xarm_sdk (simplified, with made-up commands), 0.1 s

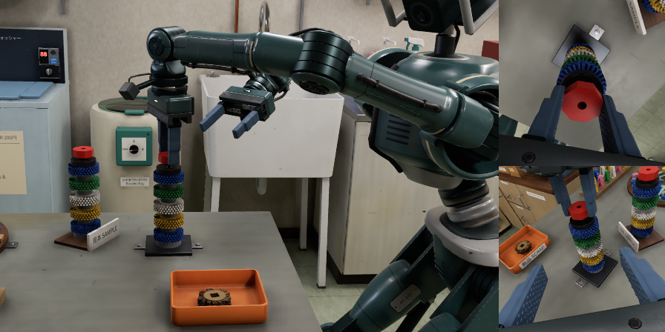R 467 -52 218, 63 65 -42, 72 -70 0, 77. L 575 54 189, -1 -2 -100, 34 -94 2, 36. Base. Camera 591 1238 520, -14 -95 -28, -99 13 4
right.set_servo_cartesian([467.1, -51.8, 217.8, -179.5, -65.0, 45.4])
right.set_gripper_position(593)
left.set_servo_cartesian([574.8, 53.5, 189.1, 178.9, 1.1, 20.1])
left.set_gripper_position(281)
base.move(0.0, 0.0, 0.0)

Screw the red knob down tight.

right.set_servo_cartesian([466.7, -51.5, 217.9, -179.6, -65.0, 45.5])
left.set_servo_cartesian([575.2, 54.9, 189.1, 178.3, 0.2, -10.4])
left.set_gripper_position(0)
base.move(-0.1, -0.1, 0.0)
